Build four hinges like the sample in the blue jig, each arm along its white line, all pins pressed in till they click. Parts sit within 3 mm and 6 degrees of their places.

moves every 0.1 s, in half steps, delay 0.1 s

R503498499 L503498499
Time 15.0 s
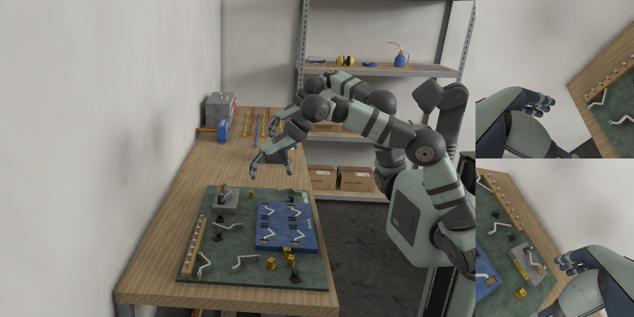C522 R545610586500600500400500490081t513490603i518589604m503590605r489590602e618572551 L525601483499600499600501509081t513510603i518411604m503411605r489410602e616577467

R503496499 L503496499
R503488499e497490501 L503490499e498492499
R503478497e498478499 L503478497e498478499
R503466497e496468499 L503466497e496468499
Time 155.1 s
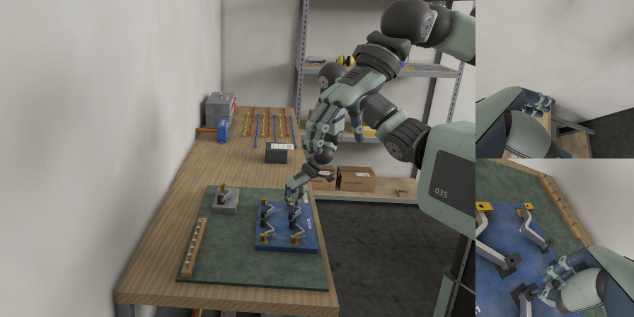C522 R554663552499600498402499482004t513531604i520548605m505548605r492536547e577551553 L540547394500600499591500542081t513510603i518411604m503411605r489410602e631523410

hold
hold
hold
R503504499t500505498i499497499m500497498
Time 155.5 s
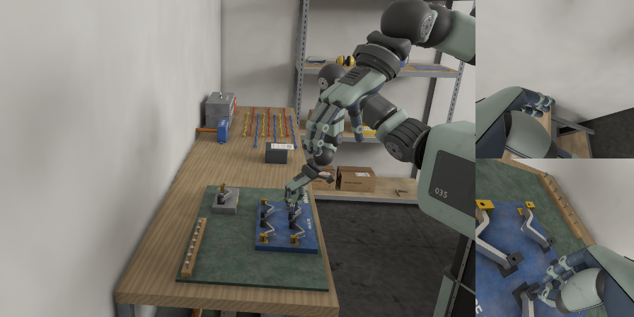C522 R554664552499600498402499482004t513531604i520548605m505548605r492536547e577552554 L540547394500600499591501542081t513510603i518411604m503411605r489410602e631523410

R503506499t500501500i500499500m500499500
R503504499t500499500i500501500m500501500
hold
Rt500499500i500501500m500501500
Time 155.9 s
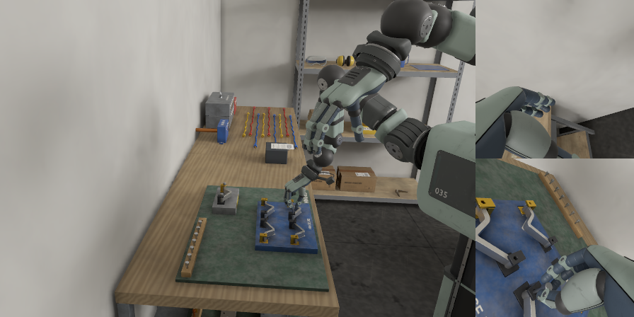C522 R554665552499600498402499482007t513529605i520549605m505549605r492536547e577553554 L540547394500600499591501542081t513510603i518411604m503411605r489410602e631523410

Ri500502500m500502500
Rt500496500i500505500m500505500
hold
Ri500502500m500503500r500499502
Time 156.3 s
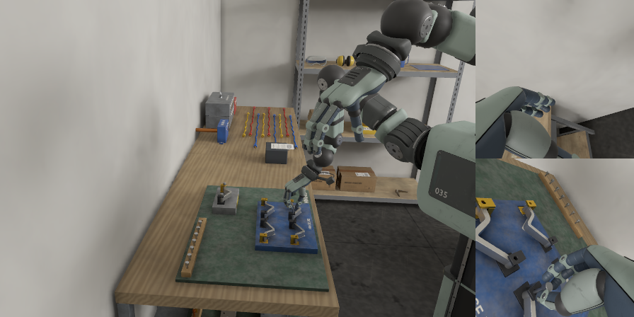C522 R554665552499600498402499482014t513527605i520553605m505553605r492536547e577553554 L540547394500600499591500542081t513510603i518411604m503411605r489410602e631523410

Rt500498500i500501500r500499504
Rr500499504
R503496499t500498500i500501500m501501500r500499505
R503484499t500498500i500502500m501502500r500499504
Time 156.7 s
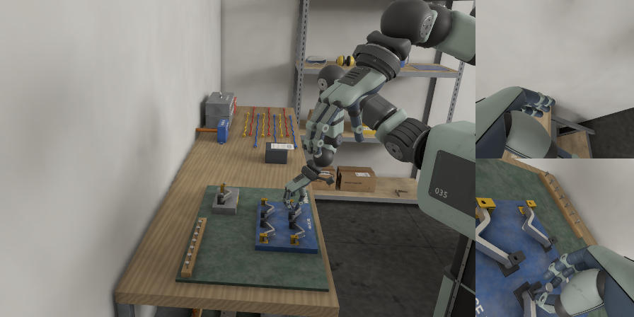C522 R554665552499600498402499482016t513525605i520554605m505554605r492535551e577553554 L540547394500600499591500542081t513510603i518411604m503411605r489410602e631523410

R500470500r500499504
R486460497
R464458493
R439472487
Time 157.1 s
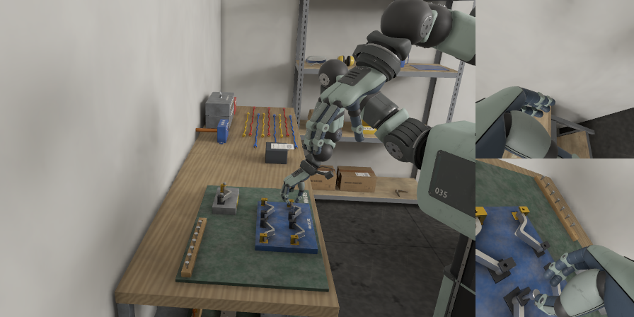C522 R551658551499600498402499482020t512523605i520556605m506556605r492534555e577548550 L540547394500600499591501542081t513510603i518411604m503411605r489410602e631523410

R416488485
R403496484503500499500
R401498484
R401498484
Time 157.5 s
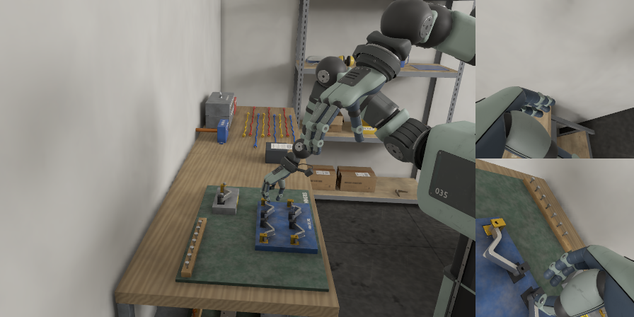C522 R532656548500600498402500482020t512523605i520556605m506556605r492534555e572545542 L540547394500600499591500542081t513510603i518411604m503411605r489410602e631523410

R401496484
R402494482
R404496483
R401496484502500501500
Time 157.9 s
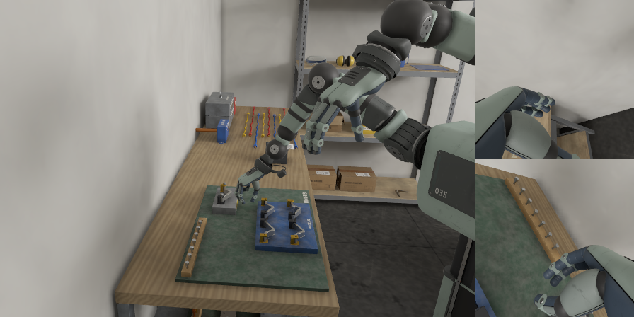C522 R509656544500600498402500482020t512523605i520556605m506556605r492534555e566549536 L540547394500600499591501542081t513510603i518411604m503411605r489410602e631523410

R401496484
R399496483
R403502484501500503500
R411514485
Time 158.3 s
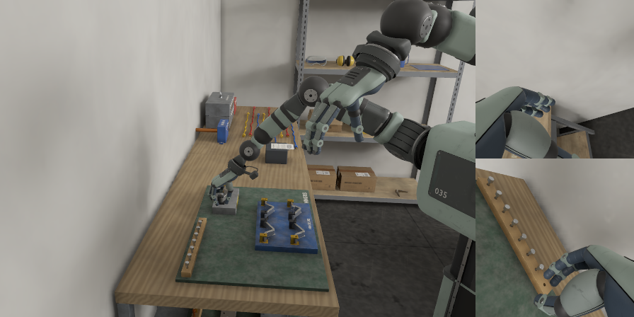C522 R484657540500600499402500481020t512523605i520556605m506556605r492534555e558561531 L540547394500600499591501542081t513510603i518411604m503411605r489410602e631523410

R423528488
R448542491
R474548496
R492538499501500503500
